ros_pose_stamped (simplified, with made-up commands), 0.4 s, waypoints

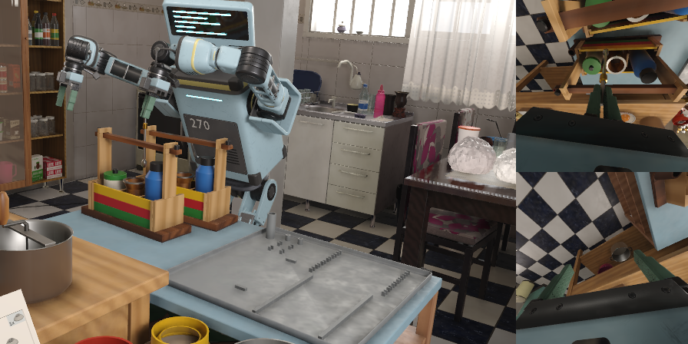R 493 -375 1110, 23 -8 -97, 34 94 1, 110. L 482 18 1127, 29 -10 -95, 31 95 0, 7. Base. Camera 1800 1313 1397, -82 -52 -23, -55 83 7
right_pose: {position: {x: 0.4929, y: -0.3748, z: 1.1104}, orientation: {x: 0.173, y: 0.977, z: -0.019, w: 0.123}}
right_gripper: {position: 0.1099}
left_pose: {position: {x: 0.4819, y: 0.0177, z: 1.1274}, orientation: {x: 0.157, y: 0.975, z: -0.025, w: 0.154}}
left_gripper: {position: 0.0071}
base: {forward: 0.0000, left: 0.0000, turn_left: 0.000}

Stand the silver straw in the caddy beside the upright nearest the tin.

right_pose: {position: {x: 0.4931, y: -0.3750, z: 1.1101}, orientation: {x: 0.173, y: 0.977, z: -0.018, w: 0.123}}
left_pose: {position: {x: 0.4990, y: -0.1094, z: 1.1063}, orientation: {x: 0.148, y: 0.976, z: -0.026, w: 0.157}}
left_gripper: {position: 0.0000}
base: {forward: 0.0000, left: 0.0001, turn_left: 0.000}
